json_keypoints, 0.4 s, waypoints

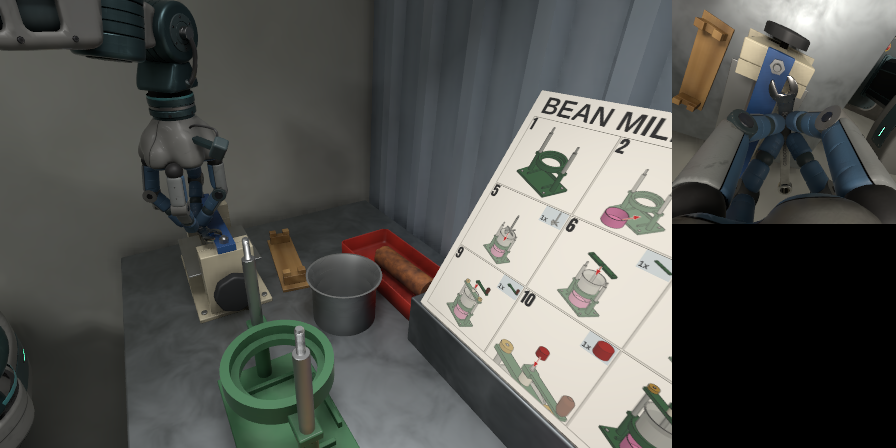R 455 58 152, -1 5 -100, -90 44 3, 9, tips 0 -12 159, 16 0 159, 0 17 156, -14 0 156. Base. Camera 366 -527 431, 45 75 -48, 85 -52 -2
{"arm": {"points": [456.8, 52.3, 272.3, 468.4, 51.7, 152.0, 442.0, 64.5, 152.9], "thumb": [0.0, -11.6, 158.8], "index": [15.7, 0.0, 158.6], "middle": [0.0, 16.8, 156.2], "ring": [-13.5, 0.0, 155.6]}, "base": [0.0, 0.0, 0.000]}

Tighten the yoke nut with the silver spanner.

{"arm": {"points": [456.0, 52.4, 269.3, 464.2, 53.4, 149.1, 446.2, 62.1, 149.6], "thumb": [0.0, 15.2, 141.8], "index": [-21.2, 0.0, 132.6], "middle": [0.0, -13.2, 136.2], "ring": [15.2, 0.0, 135.6]}}
